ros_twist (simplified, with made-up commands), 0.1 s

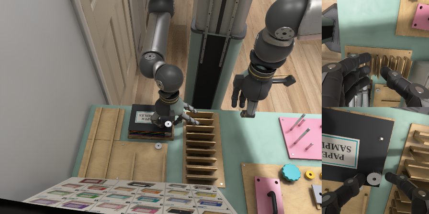R 369 -100 65, 1 0 -100, -43 90 0, 31, tips 0 -26 145, 23 102 129, 0 24 146, -23 98 133. L 353 119 217, 1 0 -100, 98 20 1, 15, tips 0 17 145, 23 -16 147, 0 -15 147, -23 -16 147. Base. Camera 793 0 783, -55 -17 -82, -26 96 -2

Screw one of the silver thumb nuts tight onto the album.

right_twist: {linear: {x: 0.001, y: -0.005, z: 0.000}, angular: {x: -0.03, y: 0.01, z: 2.09}}
right_gripper: {position: 0.032}
right_thumb: {thumb_x: 0.000, thumb_y: 0.000, thumb_z: 0.000}
right_index: {index_x: 0.000, index_y: 0.000, index_z: 0.000}
right_middle: {middle_x: 0.000, middle_y: 0.000, middle_z: 0.000}
right_ring: {ring_x: 0.000, ring_y: 0.000, ring_z: 0.000}
left_twist: {linear: {x: 0.000, y: 0.000, z: 0.000}, angular: {x: 0.00, y: 0.00, z: 0.00}}
left_gripper: {position: 0.015}
left_thumb: {thumb_x: 0.000, thumb_y: 0.000, thumb_z: 0.000}
left_index: {index_x: 0.000, index_y: 0.000, index_z: 0.000}
left_middle: {middle_x: 0.000, middle_y: 0.000, middle_z: 0.000}
left_ring: {ring_x: 0.000, ring_y: 0.000, ring_z: 0.000}
cmd_vel: {linear: {x: 0.000, y: 0.000}, angular: {z: 0.00}}
